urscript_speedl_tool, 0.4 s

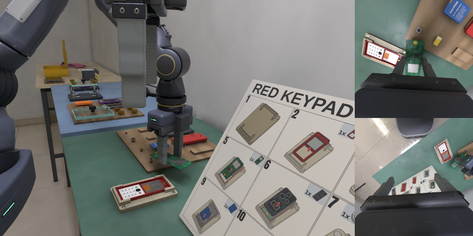R -37 49 274, 0 100 0, 0 0 100, 110. L -9 276 548, 0 100 0, 64 -1 77, 44. Base. Camera 336, 1 31 95, 100 -3 0

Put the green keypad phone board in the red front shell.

speedl(in_tool([0.000, 0.000, 0.000, 0.00, 0.00, 0.00]), a=5) # right
rq_move(0) # right
speedl(in_tool([-0.001, -0.137, -0.001, 0.00, 0.02, -1.66]), a=5) # left
rq_move(157) # left
set_base([0.000, 0.000, 0.000])
